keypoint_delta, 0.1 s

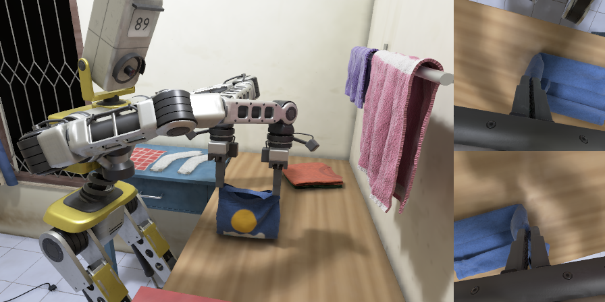R 136 394 743, -3 99 -15, -19 -15 -97, 6. L -16 386 771, -3 99 -15, 19 15 97, 3. Base. Camera 563, 0 36 93, 100 -1 0

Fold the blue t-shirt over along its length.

R500500498500501505498499496 L500500500498499495500501504 B500500500
